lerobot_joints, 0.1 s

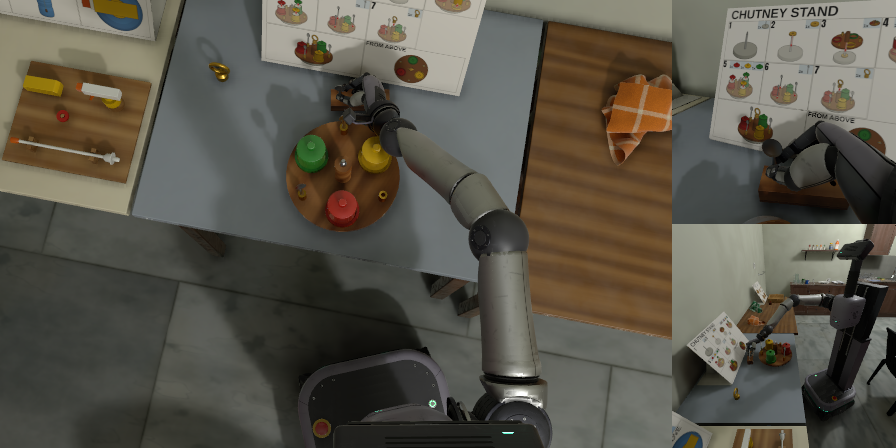R joints 99 14 36 57 39 10 -20, 735 -51 65, 36 63 -69, 87 -50 0, 0, tips 12 28 105, 14 43 105, 5 37 55, -8 34 51. Torso joints 694. Base. Camera 210 71 1411, 19 -4 -98, -21 -98 0
{"j1.pos": 99.1, "j2.pos": 13.7, "j3.pos": 36.2, "j4.pos": 57.1, "j5.pos": 38.7, "j6.pos": 9.6, "j7.pos": -19.9, "grip.pos": 0, "thumb_x.pos": 12.5, "thumb_y.pos": 28.2, "thumb_z.pos": 104.6, "index_x.pos": 14.0, "index_y.pos": 42.8, "index_z.pos": 105.3, "middle_x.pos": 5.0, "middle_y.pos": 36.7, "middle_z.pos": 55.4, "ring_x.pos": -8.0, "ring_y.pos": 34.1, "ring_z.pos": 50.8, "t1.pos": 694.5, "forward.pos": 0.0, "left.pos": 0.0, "turn_left.pos": 0.0}

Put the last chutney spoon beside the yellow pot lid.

{"j1.pos": 104.2, "j2.pos": 12.8, "j3.pos": 32.2, "j4.pos": 59.9, "j5.pos": 42.9, "j6.pos": 8.6, "j7.pos": -19.6, "grip.pos": 0, "thumb_x.pos": 13.7, "thumb_y.pos": 37.2, "thumb_z.pos": 102.3, "index_x.pos": 14.9, "index_y.pos": 38.6, "index_z.pos": 103.2, "middle_x.pos": 5.0, "middle_y.pos": 36.7, "middle_z.pos": 55.1, "ring_x.pos": -8.0, "ring_y.pos": 34.6, "ring_z.pos": 49.8, "t1.pos": 694.6, "forward.pos": 0.0, "left.pos": -0.1, "turn_left.pos": 0.0}
